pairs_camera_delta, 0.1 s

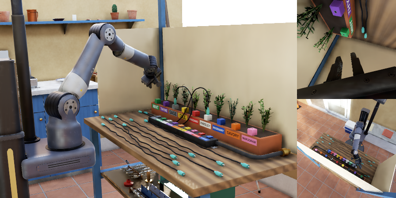R 20 -83 2086, 5 43 90, -69 67 -28, 23. Base. Camera 505, -4 -98 -19

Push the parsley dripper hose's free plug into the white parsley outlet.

position x=-13 y=+17 z=+39 rotation rx=-1.5 ry=+2.1 rz=+9.0
